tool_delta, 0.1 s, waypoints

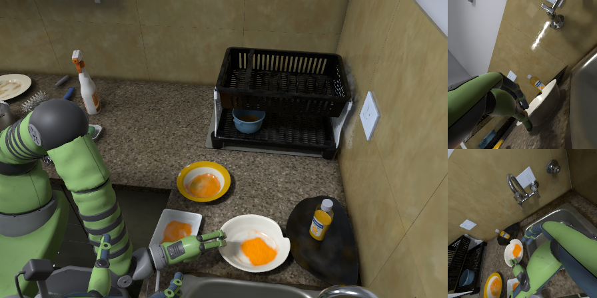R -140 515 274, 16 45 88, 86 38 -35, 118, tips 15 -28 141, 23 110 144, 6 110 144. L -20 806 474, 63 60 49, -66 74 -6, 24, tips 15 -21 147, 23 -60 144, 6 -61 144. Camera 1714, 0 68 73, 100 0 0

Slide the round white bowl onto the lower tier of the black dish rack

R500500500500500500500 L508507521500500499499t500500500i500500500m500500500
